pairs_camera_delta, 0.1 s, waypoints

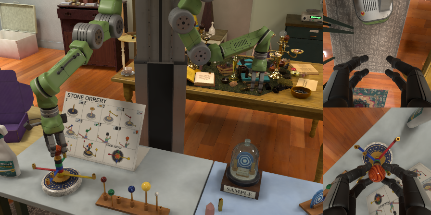R -383 154 1194, 0 89 46, -52 -39 76, 21, tips 20 -18 144, 18 19 145, -18 16 144, -18 -17 144. L 466 -103 1615, 0 89 46, 26 -44 86, 40, tips 18 28 147, 18 -28 147, -18 -28 147, -18 28 146. Base. Camera 847, 0 -89 -46

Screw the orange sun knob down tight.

R: position x=-1 y=+0 z=-2 rotation rx=-0.2 ry=+0.2 rz=+0.0 grip=-13 thumb thumb_x=+0 thumb_y=-1 thumb_z=+0 index index_x=+0 index_y=+0 index_z=+1 middle middle_x=+0 middle_y=+0 middle_z=+1 ring ring_x=+0 ring_y=+1 ring_z=+1 | L: position x=-1 y=+0 z=-1 rotation rx=+0.0 ry=+0.2 rz=+0.3 grip=-1 index index_x=+0 index_y=-1 index_z=-1 middle middle_x=+0 middle_y=-1 middle_z=-1 ring ring_x=+0 ring_y=+0 ring_z=+0 | base forward=+0 left=+0 turn_left=+0.0
